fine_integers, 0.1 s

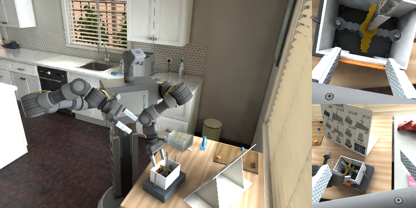R 506 -120 490, 41 71 -58, 86 -50 0, 110. L 428 70 158, 30 17 -94, 48 -88 -1, 71. Base. Camera 1372 -379 1016, -83 36 -42, 38 92 4
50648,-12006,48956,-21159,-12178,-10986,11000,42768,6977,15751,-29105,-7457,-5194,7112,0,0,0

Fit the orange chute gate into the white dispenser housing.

50640,-11981,48964,-21159,-12180,-10987,11000,42860,7046,17087,-29164,-7260,-5146,6112,-1,2,0
